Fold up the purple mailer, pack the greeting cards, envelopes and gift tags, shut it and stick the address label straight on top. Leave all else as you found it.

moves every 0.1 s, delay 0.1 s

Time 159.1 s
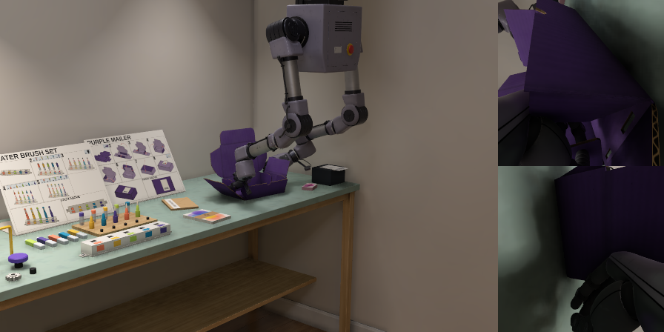C511 R524662999439567542437492422003t514538621i521558626m505553625r489551622l471552610e615583967 L482663959435555552440505420000t515467611i521455607m505455563r488457555l472460551e545583877

R520473493489505493500t506537478i498478488m500489494
R520462489488501489500t504526485i499485492m500491495
R516457485487500488500t503516491i499490495m500493497
R511459480487500488500t502508495i500494498m500496498
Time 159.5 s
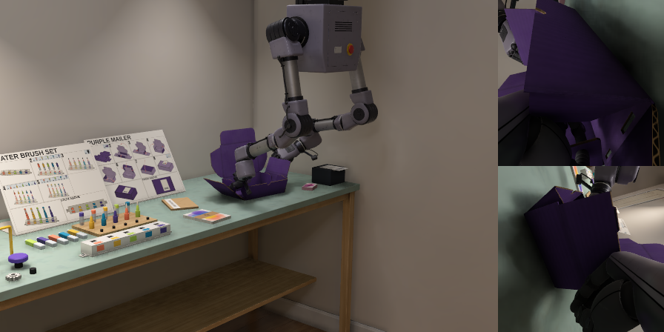C511 R533651999450580534431486429000t514549618i521553624m505551624r489551622l471552610e624581960 L482663959435556552440505420000t515467611i521455607m505455563r488457555l472460551e545583877

R506464472487500487500t501501499i500498500m500498499
R503473471489500489500t499493502i500502501m500499500
R501487483493500494500t499490503i500504502m500501501
Ri500504501 Lt508468476i499517486
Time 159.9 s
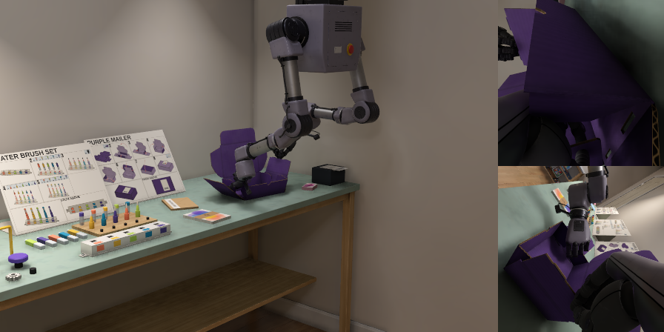C511 R537636998465592518428486432000t515546619i521555625m505551625r489551622l471552610e622579950 L482663959435556552440505420000t515467611i521455607m505455563r488457555l472460551e545583877

R500500500t499498501i500501500m500500499
Rt502518492i499490495m500495497
Rt503524488i499486494m500492496
R500500500t502511495i500497499m500496498r500499499
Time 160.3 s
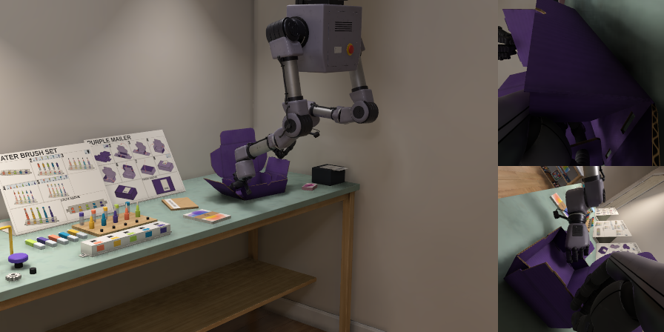C511 R537635997466593516428486432000t514543620i521554624m505551624r489551622l471552610e621579949 L482663959435555552440505420000t515467611i521455607m505455563r488457555l472460551e545583877

Rt500494503i501517505m500486482r501491491l500498499
Rt499462507i504541504m500487465r501483472l503484485
Rt495449505i504544501m500494456r500488455l503480465
Rt496456500m500503467r499498460l501490458
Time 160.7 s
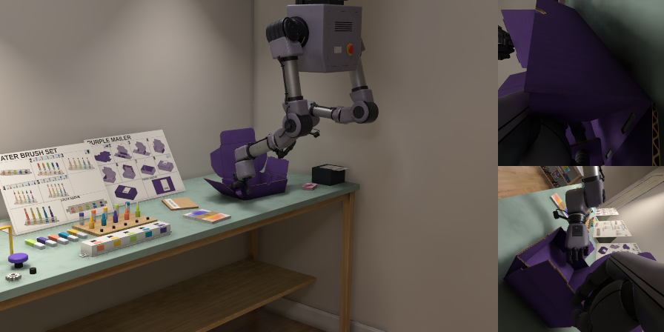C511 R537635997466593516428485432005t515536623i523571629m505540607r490540609l472545606e621579949 L482663959435555552440505420000t515467611i521455607m505455563r488457555l472460551e545583877

Rt502474497i502518496l499501470
Rt503486497i501513496l499504487
Ri501510496r500502497
Rt501497499i501507497r500502497l500502497
